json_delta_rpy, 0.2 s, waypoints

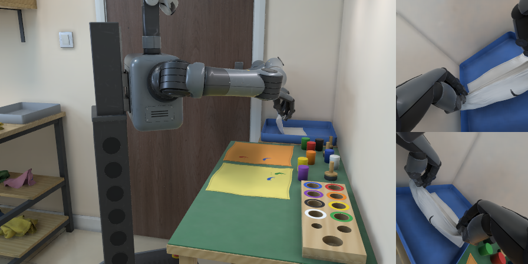R 630 97 868, 7 7 -100, 99 -13 6, 0, tips 18 49 119, 24 55 124, 6 57 125, -13 50 121. L 705 259 868, 7 7 -100, -97 24 -5, 0, tips 16 -47 120, 24 -56 125, 6 -57 124, -13 -50 121. Base. Camera -150 -1302 1220, 26 93 -26, 96 -27 -1

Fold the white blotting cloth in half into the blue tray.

{"right": {"position": {"x": 12.3, "y": -6.5, "z": -1.2}, "rotation": {"roll": -0.4, "pitch": -0.6, "yaw": -0.5}, "thumb": {"thumb_x": 5.1, "thumb_y": 26.1, "thumb_z": -16.2}, "index": {"index_x": -2.0, "index_y": -21.8, "index_z": -11.0}, "middle": {"middle_x": 0.0, "middle_y": -13.7, "middle_z": -6.4}, "ring": {"ring_x": -0.1, "ring_y": -0.1, "ring_z": 0.0}}, "left": {"position": {"x": 12.3, "y": -6.4, "z": -1.2}, "rotation": {"roll": -0.2, "pitch": -0.4, "yaw": -0.5}, "thumb": {"thumb_x": 6.0, "thumb_y": -28.7, "thumb_z": -17.2}, "index": {"index_x": -2.0, "index_y": 24.2, "index_z": -12.2}, "middle": {"middle_x": 0.0, "middle_y": 12.1, "middle_z": -5.8}, "ring": {"ring_x": -0.1, "ring_y": 0.1, "ring_z": 0.0}}}
